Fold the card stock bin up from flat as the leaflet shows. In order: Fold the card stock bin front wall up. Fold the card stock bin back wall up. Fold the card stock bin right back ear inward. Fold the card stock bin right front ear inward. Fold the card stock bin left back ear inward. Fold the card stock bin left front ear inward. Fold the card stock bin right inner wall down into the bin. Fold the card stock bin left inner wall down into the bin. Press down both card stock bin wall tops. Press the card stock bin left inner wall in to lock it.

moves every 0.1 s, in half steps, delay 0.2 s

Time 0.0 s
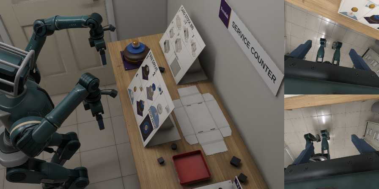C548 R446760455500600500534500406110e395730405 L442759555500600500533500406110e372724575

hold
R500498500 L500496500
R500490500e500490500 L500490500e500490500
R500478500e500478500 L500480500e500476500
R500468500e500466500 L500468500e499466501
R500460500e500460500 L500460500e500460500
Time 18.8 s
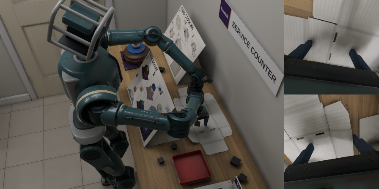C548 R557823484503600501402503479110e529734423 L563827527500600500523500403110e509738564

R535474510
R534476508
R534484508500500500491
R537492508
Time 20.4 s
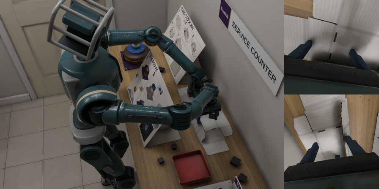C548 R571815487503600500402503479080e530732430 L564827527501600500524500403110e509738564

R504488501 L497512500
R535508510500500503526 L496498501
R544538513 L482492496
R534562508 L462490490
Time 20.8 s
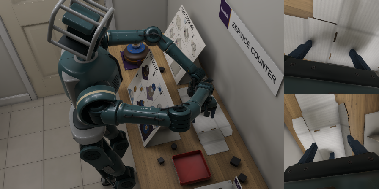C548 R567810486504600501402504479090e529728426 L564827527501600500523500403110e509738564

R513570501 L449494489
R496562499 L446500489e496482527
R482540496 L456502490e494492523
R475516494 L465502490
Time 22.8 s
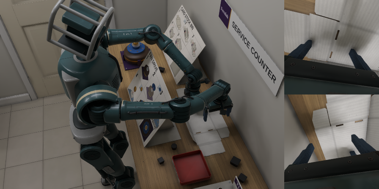C548 R585813490501600500402501479110e531737442 L559827526500600500522500403110e508737567

R506504500
R507506501
hold
hold
R504508499
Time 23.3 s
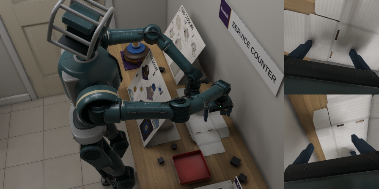C548 R585814490501600500402501479110e531737442 L559827526500600500522500403110e508737567

R508536500499502501500
R511562500
R507564501
R506550500
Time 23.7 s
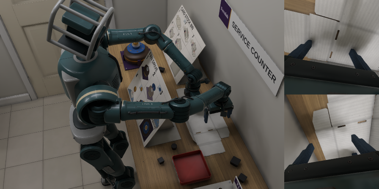C548 R586818490500600500402500480110e531739444 L559827526500600500522500403110e508737567

R503540500
R503530500
R504524501
R503528500501500499491
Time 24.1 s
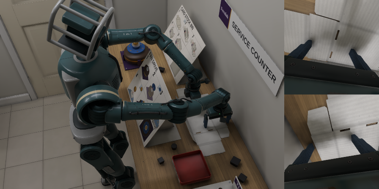C548 R586827490500600500402500480110e530746449 L559827526500600500522500403110e508737567

R503528500
R503528500
R504526501500500494491
R503526500501500490500
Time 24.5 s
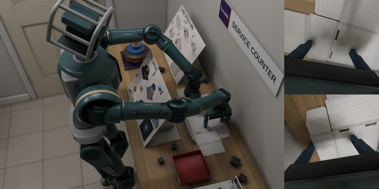C548 R586828489498600500402498480105e530747450 L559827526500600500522500403110e508737567

R503518500503500477500
R503510500507500465500
R500508500510500459500e502456424
R497506497511500458500
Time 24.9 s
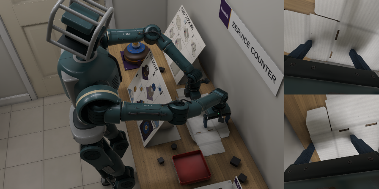C548 R586827489507600500402507480105e530745446 L559827526500600500522500403110e509737567

R494508497511500458492
R493510499510498462500
R496516499507498476491
R503520500503500489491
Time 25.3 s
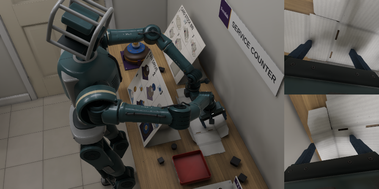C548 R583823489537593507409538481095e530734430 L559827526501600500522500403110e508737567

R507522501503500494491
R511520500503500494491
R513518501503500494491
R514518500503500494495
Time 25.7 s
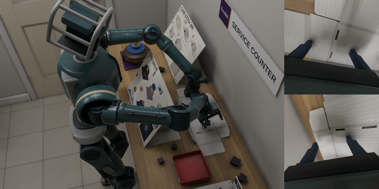C548 R582823489539592508410540481077e530733429 L559827526501600500523500403110e508737567

hold
hold
R521500501500502494537
R528486503
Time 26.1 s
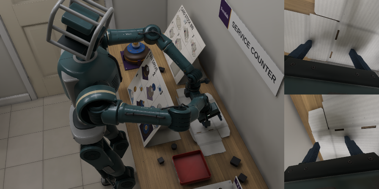C548 R582823489539591509410540481073e530734429 L559827526501600500523500403110e508737567

R525488503500500500500
R511498503499500507500
R508510500496500518500
R510516501493500530500
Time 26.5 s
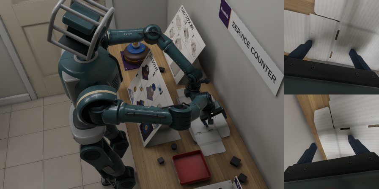C548 R586821490539592508410539481097e530733430 L559827526500600500523500403110e508737567

R510520501493500535500
R506524503492500537500
R503522500492500537500
R499518501493500533500
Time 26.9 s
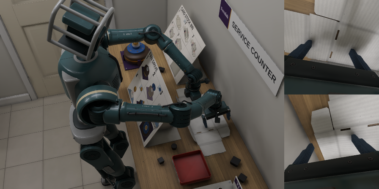C548 R587824489517598504404518480110e531738437 L559827526500600500523500403110e508737567

R493514499496500521500
R486508497
R486494494
R483482494
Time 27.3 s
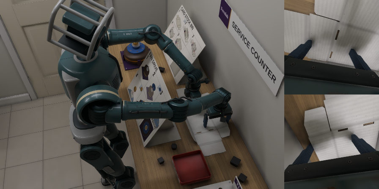C548 R585827490498600500402498480110e530745448 L560827526500600500523500403110e508737567

R480474497
R476474499
R469474497
R465476496500498503491
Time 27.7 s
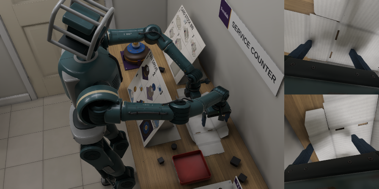C548 R583822488499600500402499480110e531741443 L559827526500600500521500402110e509737567

R465482496
R467486496
R465494496
R463500495
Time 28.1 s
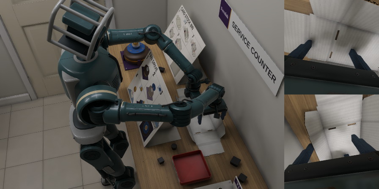C548 R577816487499600500402499480110e531735436 L559827526500600500521500402110e508737567

R465510493499500504491
R466516492
R465524493500500503491
R466528492e499500484
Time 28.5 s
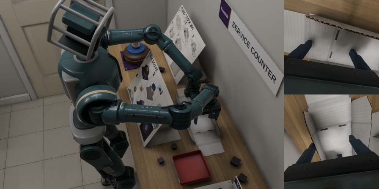C548 R570815486499600500402498480097e531732431 L559827526500600500521500402110e508737567

R476524493500500503491
R493512496
R510494501
R527480504
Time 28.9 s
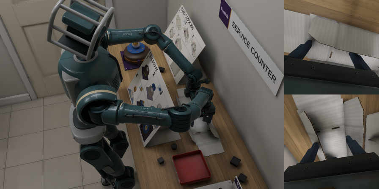C548 R564818485499600500402499480081e530732427 L559827526500600500521500402110e508737567

R540474508499500501500
R542474508
R535474507
R527476504500500500491
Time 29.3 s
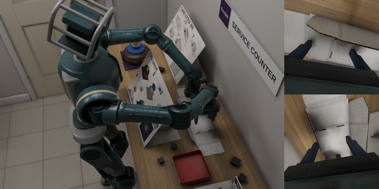C548 R570814486498600500402498480080e530731430 L559827526500600500521500402110e508737567

R524484496
R527496484503500500500
R538504467508500500491
R549506453513500501500
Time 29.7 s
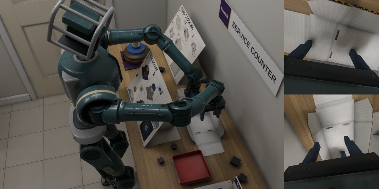C548 R576809486498600500402498480071e531730433 L559827526500600500521500402110e508737567

R556506446514500500493
R556506449514500500500
R545506460510500501500
R531506472506500500500
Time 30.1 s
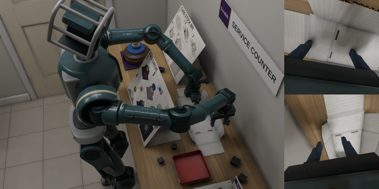C548 R586810476498600509402500480056e530733428 L559827526500600500521500402110e508737567

R515504487503500500500
R507502496
hold
hold
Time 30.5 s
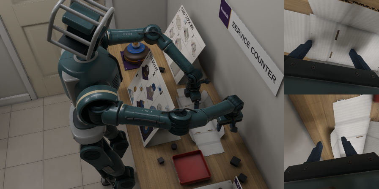C548 R591810471497599514402500480056e530736428 L559827526500600500521500402110e508737567

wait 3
R501502501
hold
hold
R500534497500502500500
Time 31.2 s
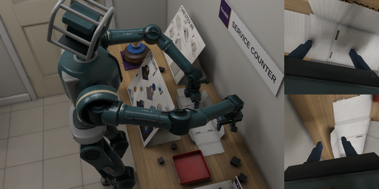C548 R591810471497599514402500480056e530736428 L559827526500600500521500402110e508737567

R494566494
R489574494500502500500
R483562497
R465540493
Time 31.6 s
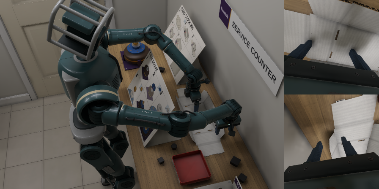C548 R590819470498599514402500481056e530740428 L559827526500600500521500402110e508737567

R446518492e488484446
R443500497e490474451
R445498507500500503500e491476466
R453496521e494486480
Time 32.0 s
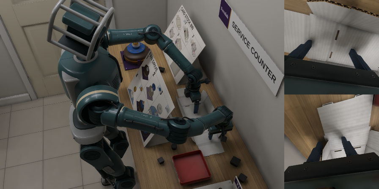C548 R581825469499599513402501482056e528741421 L559827526500600500521500402110e508737567

R462496533e500490497
R470496541
R480500545
R490506547
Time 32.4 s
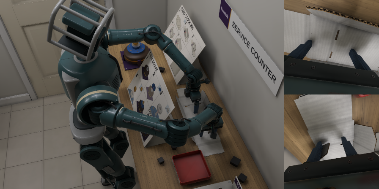C548 R571823474498599514402500482056e527737416 L559827526500600500521500402110e508737567

R500510537
R506506491
R507504442
R505506412
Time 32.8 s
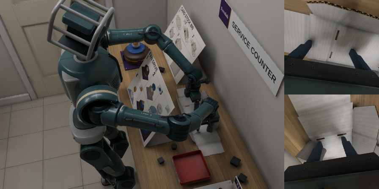C548 R569824482498599513402500482055e528738421 L560827526500600500521500402110e508737567

R498508408
R480508424
R460504444
R448502471
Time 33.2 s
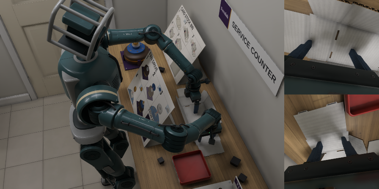C548 R568825463498599514402500482056e524737410 L560827526500600500521500402110e508737567

R445502493e484488473
R466504520e501492501
R497502537e514498523
R530502535e521506535
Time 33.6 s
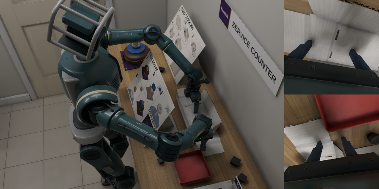C548 R557825459498599514402500482056e518735399 L560827526500600500521500402110e508737567

R552502527e523508542
R558500524
R552498524503500500504
R538498530511500503500
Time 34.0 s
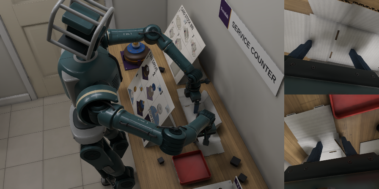C548 R564825465497599514402500482056e522736406 L560827526500600500522500402110e508737567

R526496537521500504516
R510498544528500506500
R499500550531500506519
R493506552533500507500
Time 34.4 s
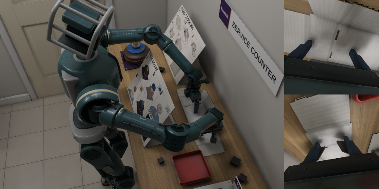C548 R570824473495596527402500481072e524740411 L560827526500600500522500402110e508737567

R490510552531500506518
R490510552523500506500
R492508548514500503500
R496508530
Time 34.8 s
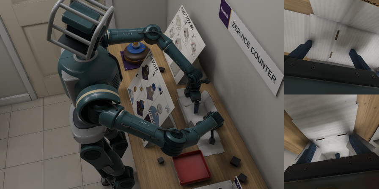C548 R569824482492589545402500481098e523745411 L560827526500600500522500402110e508737567

R500506508500500500490 L499520501500498500470
R506502480489500500490 L499504501
R510496453477500497486 L500482503499498501460
R514492438469500494500 L506448514499492501460
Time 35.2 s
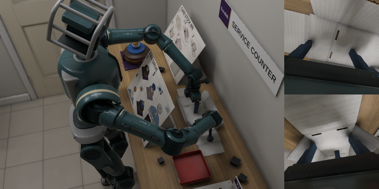C548 R568825486491588546402500482087e524747413 L559827526500600500522500402097e508736567

R511496438467500493500 L513420527500484500500
R508506455472500494500e509472508 L527422541500474500500
R507518473479500496500 L540440551500470500500
R504522487489500497500 L541464544500474500500
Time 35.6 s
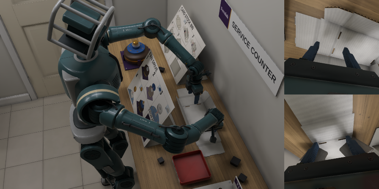C548 R570824474495596528402500482080e524741412 L562815530500600500530500405065e508730571

R501522496 L534482528500474500500
R499518499 L518494513501448501500
R499520499 L507500504501418501500e501488487
L503502500500402500500e503486492
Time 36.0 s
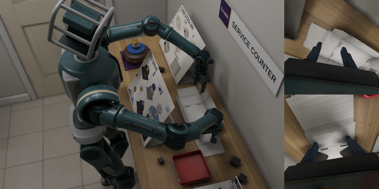C548 R571827472496598521402500482080e525740414 L569808538500600500552500415057e507728573

L503502500500398500500
R499520499 L501504499501398501500
L504502501500404500500e501502501
L516504507493432499500
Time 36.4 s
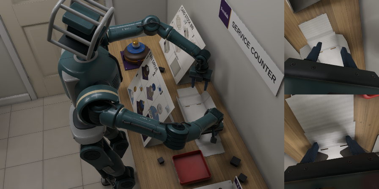C548 R571827472496598521402500482080e525740414 L569808538500600500596500471057e508726571

L527510515484462499500
L531512517482478499500
L530510515483482497500
L520508508490488499500
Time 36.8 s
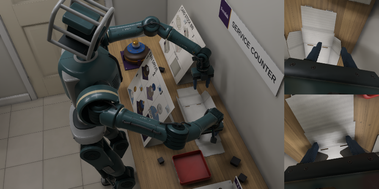C548 R571827472496598521402500482080e525740414 L573809540502600493599500516057e508728572

L510504501
hold
hold
hold
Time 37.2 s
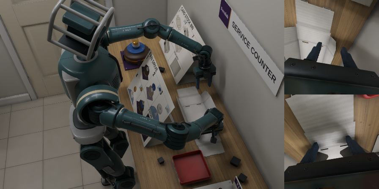C548 R571827472496598521402500482080e525740414 L576809542503599486597500523057e507732573

hold
hold
L503504500
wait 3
L506532497500504500500
L507562493500506500500
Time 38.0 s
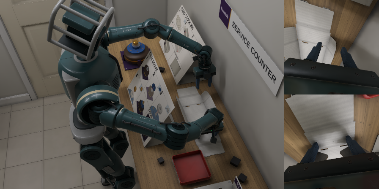C548 R571827472496598521402500482080e525740414 L576810542503599487597500522057e508732573

L499574493
L486562494500502500500
L465538493
L448514488
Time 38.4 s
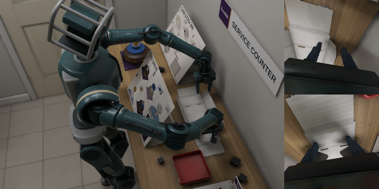C548 R571827472496598521402500482080e525740414 L576820541503599486598500520057e508740569

L443502478
L449500469
L464494462
L477492455
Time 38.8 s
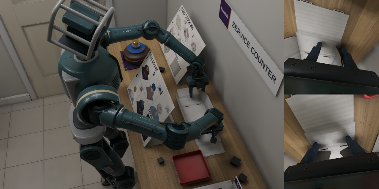C548 R571827472496598521402500482080e525740414 L566824538503599487598499519057e506736577

L490496451
L500500449
L508506452
L514508466
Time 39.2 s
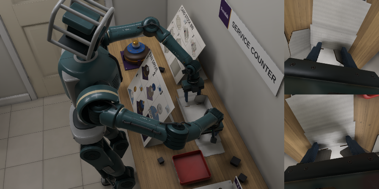C548 R571827472496598521402500482080e525740414 L561823529503599487598499519057e507732576

L501506510
L483502557
Re499508499 L471504584e481476571
L462508581
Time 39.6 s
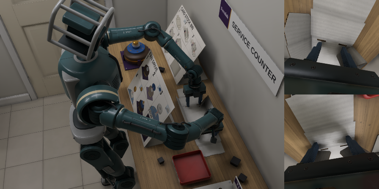C548 R571827472496598521402500482080e525740414 L561824526503599487598500519057e507733576

L449508560e472486568
L441504537e471494564
L439502507e478500545
L448500485e487502524
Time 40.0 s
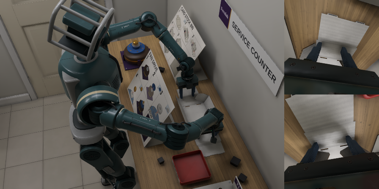C548 R571827472496598521402500482080e525740414 L552825540503599486598499519057e503730587

L476502468e504502493
L511502463e514506474
L542502477
L558502495
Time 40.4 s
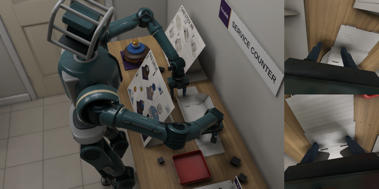C548 R571827472496598521402500482080e526740414 L542825538503599486598499519057e500729593

L561500504
L555498498497500500503
L548494486489500497500
L538494476479500496513
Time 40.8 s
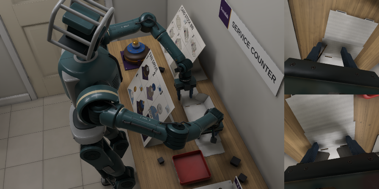C548 R571827472496598521402500482080e526740414 L552825536503599486598500519057e503733587

L528496463472500494500
L518500453469500494519
L514504449467498493500
L514508449470498493517
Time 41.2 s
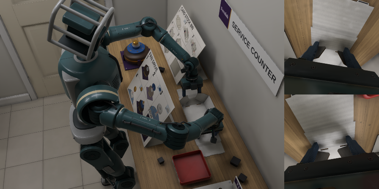C548 R571827472496598521402500482080e526740414 L561823529505595470598501519076e503741586

L512510448477500494500
L511508449484500496500
L506506469
L501504493500500500483
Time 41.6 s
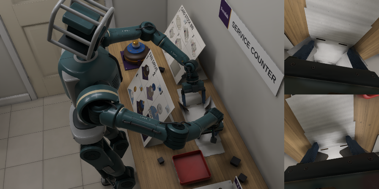C548 R571827472496598520402500482080e526740414 L563824520509588454598500519098e502747586

L496498521511500503500
L492496545523500506500
L490496561530500507500
L490496561533500507530e507456499
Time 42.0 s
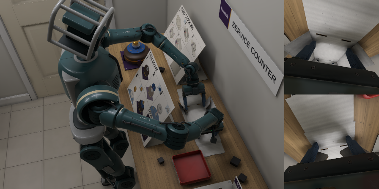C548 R571827472496598521402500482080e526740414 L563824518509588454598500519084e502746585

L493488541525500506500e508456491
L499478521518500504500e507464490
L500462511517500506500
L500446506520502506500
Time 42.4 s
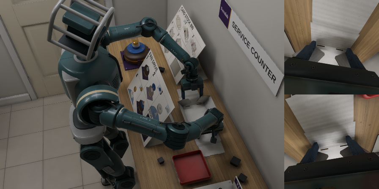C548 R571827472496598521402500482080e526740414 L560822530506596473598500520093e503737585

L504440493518502504500
L506448480517500503500
L507466473511500503500
L507482476508500503500
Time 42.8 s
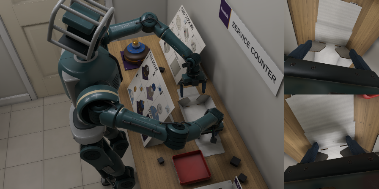C548 R571827472496598521402500482080e526740414 L560811531503599487598500519110e505728582

L506494486
hold
hold
hold
